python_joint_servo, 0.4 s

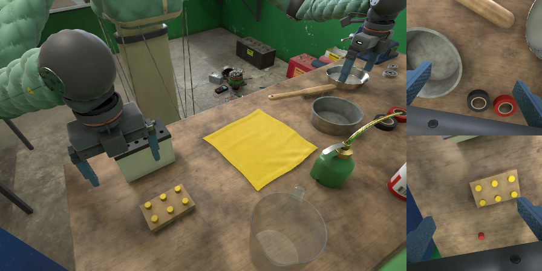R joints 48 37 -37 95 56 -113 35, 832 -307 1055, 0 0 -100, 0 100 0, 110. L joints 41 44 -30 95 56 -109 26, 808 420 1020, 0 0 -100, 0 100 0, 110. Torso joints 823. Base. Camera 1150 -291 1396, -64 31 -70, 48 88 -5
right.servo_j([0.834, 0.648, -0.647, 1.654, 0.983, -1.966, 0.609])
right.gripper.move(0.110)
left.servo_j([0.709, 0.769, -0.532, 1.653, 0.983, -1.908, 0.462])
left.gripper.move(0.110)
torso.move(0.823)
base.move(0.000, 0.000, 0.000)

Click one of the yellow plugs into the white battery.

right.servo_j([0.971, 0.713, -0.897, 1.624, 1.126, -1.815, 0.295])
right.gripper.move(0.055)
